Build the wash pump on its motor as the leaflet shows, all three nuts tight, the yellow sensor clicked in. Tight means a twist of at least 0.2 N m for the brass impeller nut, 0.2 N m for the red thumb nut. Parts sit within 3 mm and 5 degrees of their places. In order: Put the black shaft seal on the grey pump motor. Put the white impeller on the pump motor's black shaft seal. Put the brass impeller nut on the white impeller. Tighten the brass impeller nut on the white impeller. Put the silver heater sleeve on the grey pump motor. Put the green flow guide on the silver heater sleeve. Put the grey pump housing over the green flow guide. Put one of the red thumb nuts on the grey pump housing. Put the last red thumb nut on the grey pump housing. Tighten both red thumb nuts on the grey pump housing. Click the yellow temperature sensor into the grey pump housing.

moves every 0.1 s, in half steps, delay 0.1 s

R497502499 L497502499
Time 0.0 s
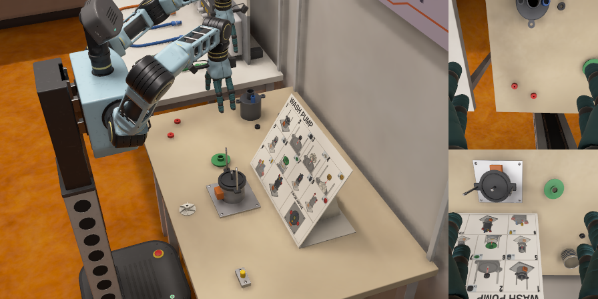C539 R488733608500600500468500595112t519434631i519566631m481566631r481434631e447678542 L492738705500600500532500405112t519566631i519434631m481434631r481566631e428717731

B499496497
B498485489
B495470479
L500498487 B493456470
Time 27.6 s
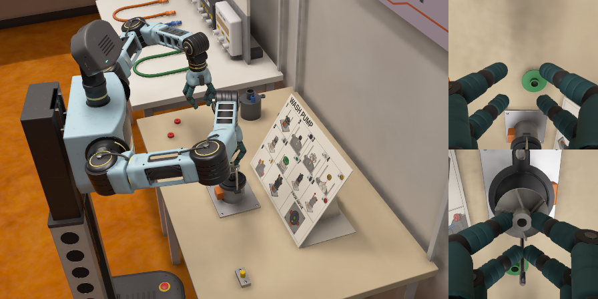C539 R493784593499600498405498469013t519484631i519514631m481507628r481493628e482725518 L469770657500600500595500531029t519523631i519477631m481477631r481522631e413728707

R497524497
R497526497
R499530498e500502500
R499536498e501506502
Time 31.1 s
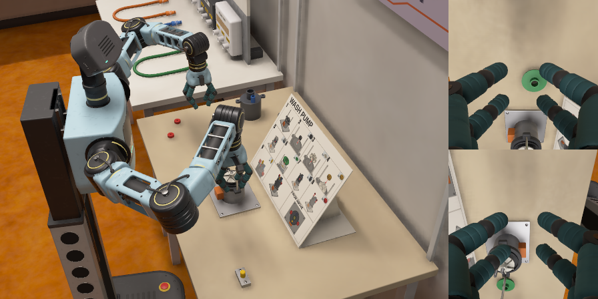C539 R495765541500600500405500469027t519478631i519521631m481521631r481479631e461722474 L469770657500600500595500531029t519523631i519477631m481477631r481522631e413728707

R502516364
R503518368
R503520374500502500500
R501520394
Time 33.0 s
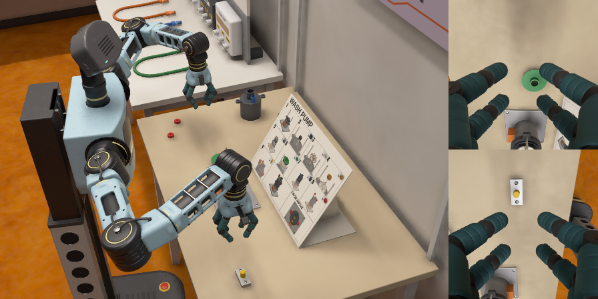C539 R497770502500600500405500470027t519478631i519521631m481521631r481479631e436732459 L469770657500600500595500531029t519523631i519477631m481477631r481522631e413728707

B517512500
B530520500
B541527500
B549532500
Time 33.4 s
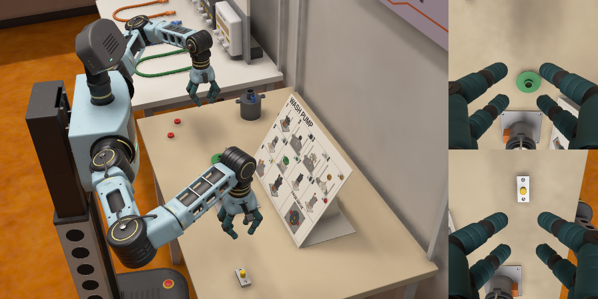C539 R501769507500600501405501470027t519478631i519521631m481521631r481479631e442732463 L474769661501600500595499531029t519523631i519477631m481477631r481522631e419728712

B552534500
B552534500
B548532500
B542527500
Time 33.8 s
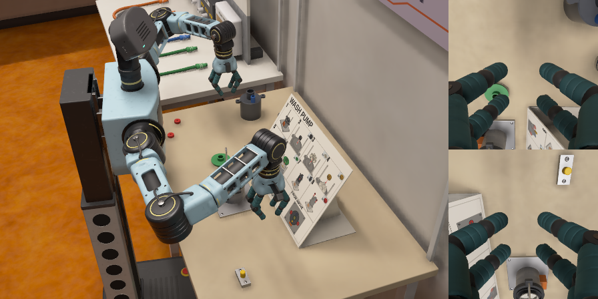C539 R521770524500600500405500470027t519478631i519521631m481521631r481479631e461732480 L493770678500600500595500531029t519523631i519477631m481477631r481522631e437728728

B532520500
B519513500
hold
hold
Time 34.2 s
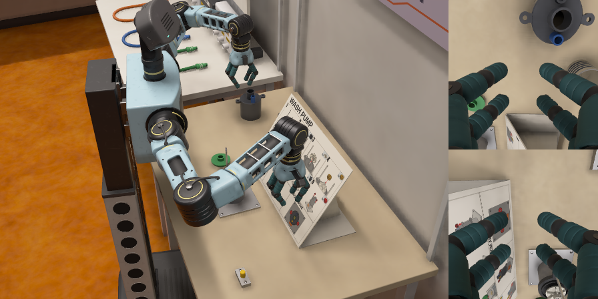C539 R534770535500600500405500470027t519478631i519521631m481521631r481479631e473732490 L507771689500600500595500531029t519523631i519477631m481477631r481522631e449728739

hold
hold
hold
hold
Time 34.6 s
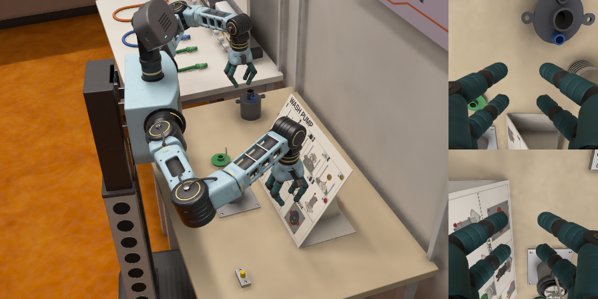C539 R533770534500600500405500470027t519478631i519521631m481521631r481479631e473732490 L505770689500600500595500531029t519523631i519477631m481477631r481522631e450728739

hold
hold
hold
hold
